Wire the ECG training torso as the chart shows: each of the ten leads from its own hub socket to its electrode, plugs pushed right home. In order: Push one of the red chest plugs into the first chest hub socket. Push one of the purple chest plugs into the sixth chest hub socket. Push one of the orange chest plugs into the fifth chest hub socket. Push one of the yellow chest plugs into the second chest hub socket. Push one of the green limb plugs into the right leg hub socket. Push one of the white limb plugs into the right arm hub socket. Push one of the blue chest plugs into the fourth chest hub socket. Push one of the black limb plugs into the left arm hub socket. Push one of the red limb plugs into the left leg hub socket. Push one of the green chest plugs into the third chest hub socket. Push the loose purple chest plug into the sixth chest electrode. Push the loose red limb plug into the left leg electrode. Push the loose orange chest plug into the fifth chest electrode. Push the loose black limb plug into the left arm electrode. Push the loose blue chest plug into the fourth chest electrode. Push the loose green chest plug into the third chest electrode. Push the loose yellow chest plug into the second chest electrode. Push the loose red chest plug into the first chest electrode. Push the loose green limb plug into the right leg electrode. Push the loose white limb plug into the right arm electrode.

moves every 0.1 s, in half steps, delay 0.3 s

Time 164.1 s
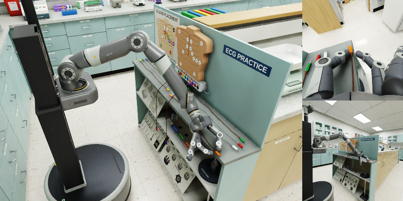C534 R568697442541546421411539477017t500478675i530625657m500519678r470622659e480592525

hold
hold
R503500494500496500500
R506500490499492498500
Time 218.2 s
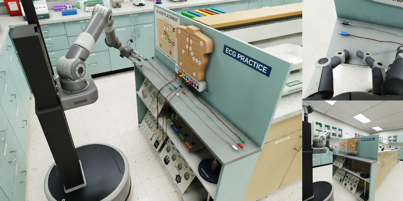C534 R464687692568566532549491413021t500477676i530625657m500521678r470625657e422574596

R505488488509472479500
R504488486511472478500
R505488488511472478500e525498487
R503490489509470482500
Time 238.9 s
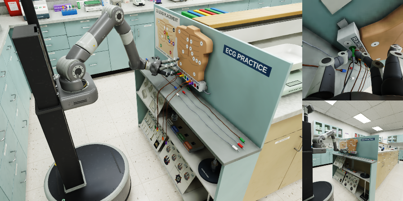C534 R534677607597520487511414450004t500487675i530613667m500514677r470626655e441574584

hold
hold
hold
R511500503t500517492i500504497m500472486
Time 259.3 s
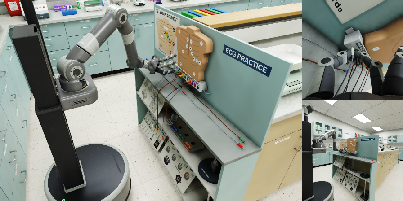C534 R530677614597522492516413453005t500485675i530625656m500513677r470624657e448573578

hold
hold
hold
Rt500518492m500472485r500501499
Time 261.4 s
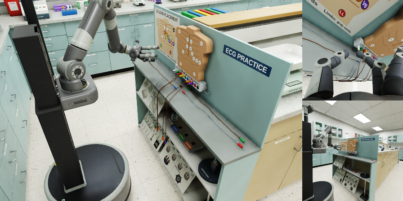C534 R493660633591540506533436430020t500477675i530625657m500521678r470624658e428552571

R457526590518502518500
R462534592519502519500
R466540590520502521500
R468542589520502521500
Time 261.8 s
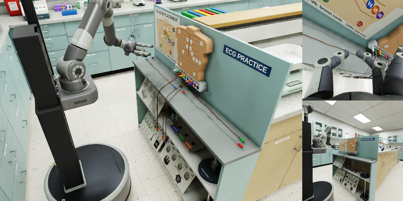C534 R480662653585551512540451423020t500477675i530625657m500521678r470624658e427557578

R469542591519504519500e516552539
R469542591519504519500
R473542586519502519500
R472538580518502518500
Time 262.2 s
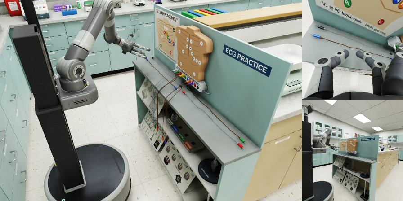C534 R472672674577561517544469415020t500477675i530625657m500521678r470624658e429568588

R477530564515502515500
R485522544510500511500
R495510521507498505500
hold
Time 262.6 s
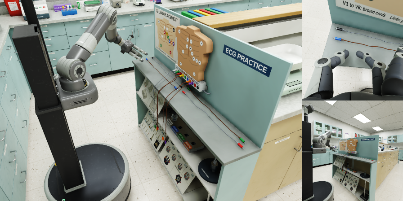C534 R466681693569569523543486411020t500477675i530625657m500521678r470624658e430579596

R502498499
R500498500500500500500
hold
hold
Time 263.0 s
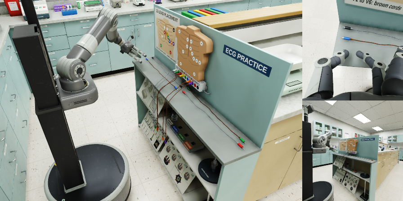C534 R464683697566571526544491411020t500477675i530625657m500521678r470624658e430581597

hold
R516504505
R533508512
R555514519
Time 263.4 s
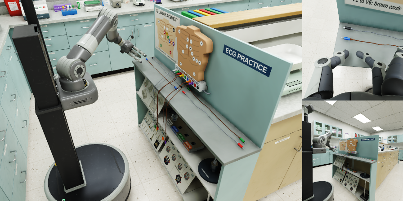C534 R464683697566571526544491411020t500477675i530625657m500521678r470624658e430581597

R569518525
R577518527
R577520527502500499500
R561522522
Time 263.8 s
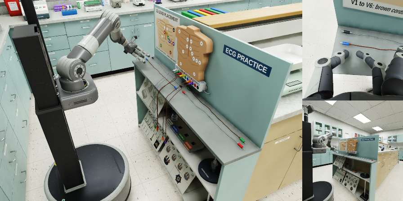C534 R477686702566571525544491410020t500477675i530625657m500521678r470624658e434588598

R541524514
R522524507e511528503
R504524500e508518503
R489514492
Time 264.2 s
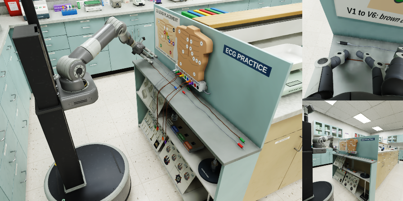C534 R489691706566571525543491410020t500477675i530625657m500521678r470624658e438598601

R476504483
R462498475
R452498469
R448500466
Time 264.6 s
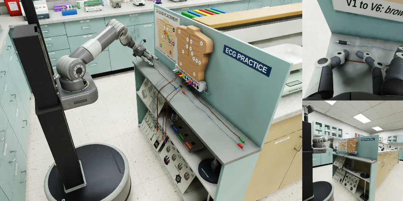C534 R486694704566570526544492410020t500477675i530625657m500521678r470624658e438598600

R448500466
R447500467t500500501
R447500467
R453500471
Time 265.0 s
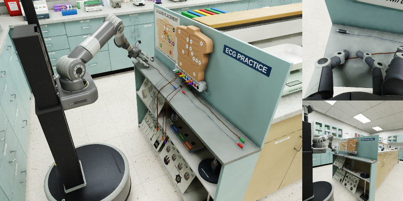C534 R476694697566570526544492410020t500477675i530625657m500521678r470624658e436589598

R465496476
R481480485499500498500
R493464495501496497500e501476484
R500462496504488491500
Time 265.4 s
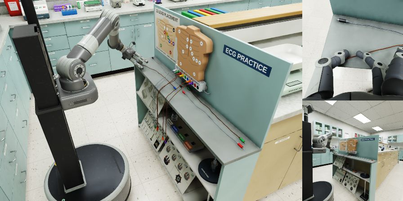C534 R466694691566570526544492410021t500477676i530625657m500521678r470624658e432583597

R506470490510478484500
R503476489512472480500
R504482486512472480500
R502486487512472480500
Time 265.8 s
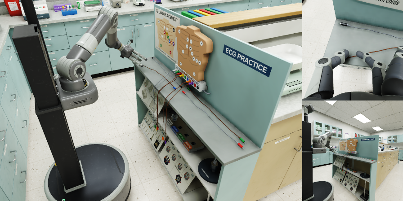C534 R465686690568564535552492415021t500477676i530625657m500521678r470624658e432576593

R504486486514472479500
R504488486515470481500
R504488486511468483500e534498475
R504492486510466485500
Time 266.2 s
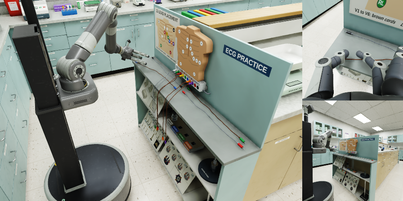C534 R466682687567549556568490427020t500477676i530625657m500521678r470624658e433571588

R505496488510466488500
R505498488508464489500
R503498489506462490500
R505500488506462490500
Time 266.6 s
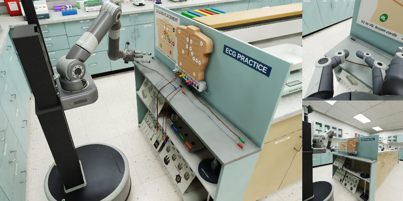C534 R466680685556537574582486445020t500477676i530625657m500521678r470624658e441571582

R505500488506462490500
R505500488505462493500
R506500490505462493500
R506502490504462491500
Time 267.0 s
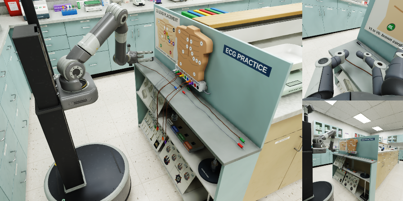C534 R466680683535530589593481469020t500477676i530625657m500521678r470624658e450572575

R506504490503464489500e527514474
R505506493499464489500
R503510496493464488500
R505514497491464487500
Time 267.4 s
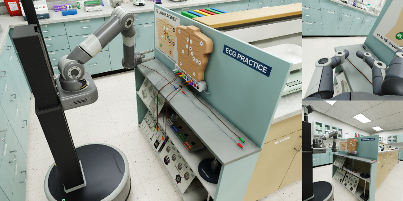C534 R466680681511526596597475495020t500477676i530625657m500521678r470624658e458575568

R504516498490466485500
R502516499490466485500
R501514502488466486500
R501516502487468484500
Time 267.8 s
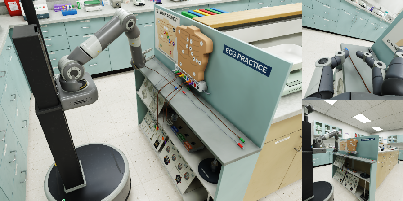C534 R466683680488531594591466523020t500477676i530625657m500521678r470624658e460577566

R498514501490470485500
R497512499492476489500
R499508498494484492500
R500504500495492496500
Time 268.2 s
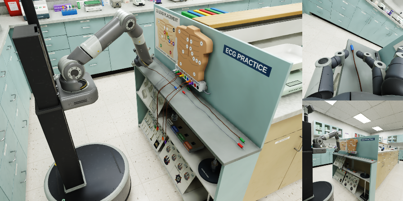C534 R465687680470541586578459547020t500477676i530625657m500521678r470624658e459578569

hold
hold
hold
hold
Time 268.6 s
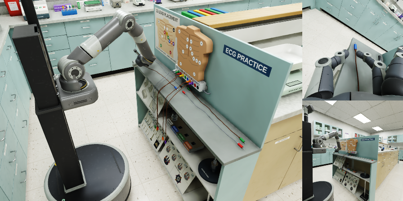C534 R465688680465545582573458554020t500477676i530625657m500521678r470624658e458579571

R496506514t500492499m500508500
R491514530500498500500t500486499m500514500
R486522546t500487500
R486526555500498500500
R486528546
R490528532500500500500
